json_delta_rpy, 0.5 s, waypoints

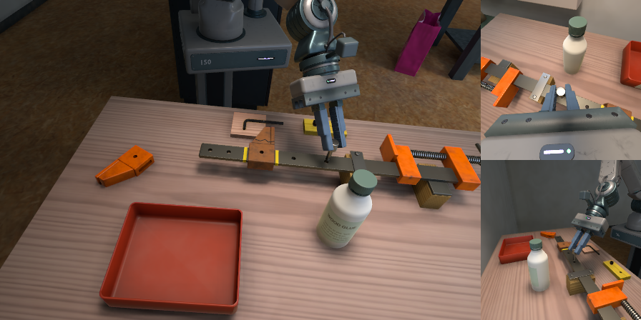R 696 103 108, 70 10 -71, 16 -99 1, 17. Camera 1030 -160 475, -65 18 -74, 20 98 5

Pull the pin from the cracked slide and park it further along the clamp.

{"arm": {"position": {"x": -0.5, "y": 0.2, "z": -6.3}, "rotation": {"roll": 0.0, "pitch": 0.0, "yaw": -0.1}, "grip": 0.12}}
